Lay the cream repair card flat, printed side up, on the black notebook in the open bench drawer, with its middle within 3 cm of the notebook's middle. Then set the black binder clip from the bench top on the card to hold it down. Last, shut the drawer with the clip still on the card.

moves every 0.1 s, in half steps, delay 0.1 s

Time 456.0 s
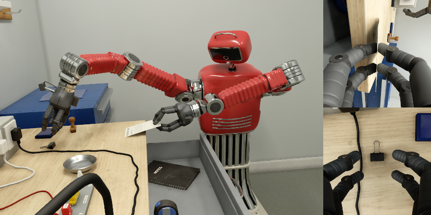C516 R398584495455589500501500600046t518469646i518530646m482531647r482470646e461543568 L491594526404526494474404499000t518506646i518495646m482495646r482506646e624556542

L519482503
L508490503501500502500
L499498503
hold
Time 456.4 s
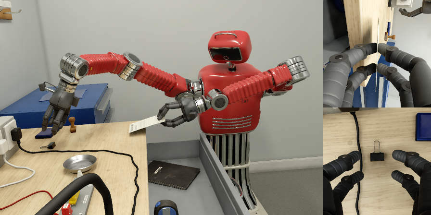C516 R398584495455589500501500600046t518469646i518530646m482531647r482470646e461543568 L494591527404526494474403498000t518506646i518495646m482495646r482506646e629553542

L501496502
L509490496500500496500
L518480486500500491500
L532464473500500485500
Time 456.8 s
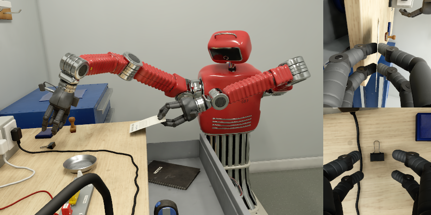C516 R398584495455589500501500600046t518469646i518530646m482531647r482470646e461543568 L495591526404528494472404498000t518506646i518495646m482495646r482506646e629553542

L543452459499500478500
L549448448501500473500
L546458445502500469500
L536474443503500466500
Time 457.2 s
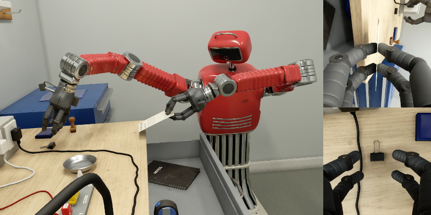C516 R398584495455589500501500600046t518469646i518530646m482531647r482470646e461543568 L503583518409540494460408498000t518506646i518495646m482495646r482506646e636555540

L525494447502500464500
L513520455502500469500
L504540465501500473500
L497564479501500482500
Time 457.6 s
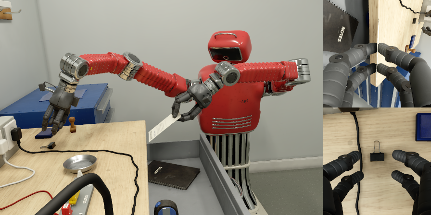C516 R398584495455589500501500600046t518469646i518530646m482531647r482470646e461543568 L509584506422562495438422496000t518506646i518495646m482495646r482506646e631554541

L491580489499500487500
L485586496500500491500
L479580498
L474568501499498498500
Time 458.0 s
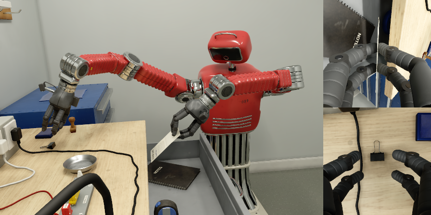C516 R398584495455589500500500600046t518469646i518530646m482531647r482470646e461543568 L507601503428569496431428496000t518506646i518495646m482495646r482506646e625560540

L474558501499498498500
L480548500
L492544501
L507540501
